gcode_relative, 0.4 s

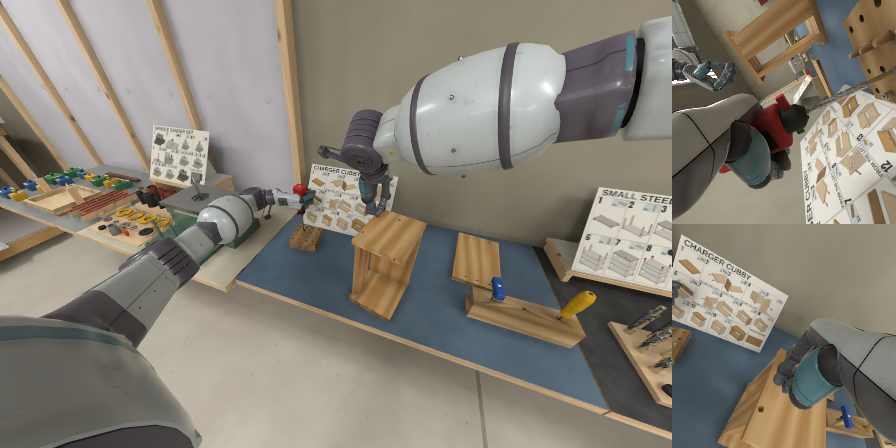R 697 251 1106, 1 1 -100, 100 -1 1, 0, tips 17 58 146, 30 57 152, 4 63 153. L 861 585 984, 96 -27 -1, 26 96 -13, 0, tips 13 -57 141, 27 -38 131, 8 -44 97. Base. Head 33 36. Camera 193 48 1450, 68 44 -59, 54 -84 0

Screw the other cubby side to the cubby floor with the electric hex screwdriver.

T1 M100 (thumb) -4.1 -24.6 8.5
T1 M100 (index) 2.8 16.1 8.2
T1 M100 (middle) -1.3 8.8 5.1
T2 G91 G1 X-0.3 Y-1.1 Z-5.4
